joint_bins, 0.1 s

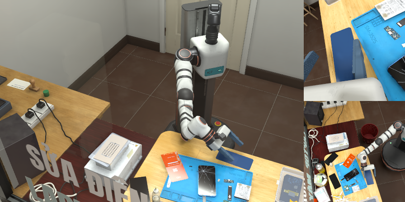R joints 71 19 26 -125 69 -65, 701 -182 845, 62 55 -56, 66 -75 0, 96. Torso joints 551. Camera 1647 -822 2098, -73 22 -64, 30 95 -2

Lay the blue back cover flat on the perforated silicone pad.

129 128 127 128 128 128 255 128
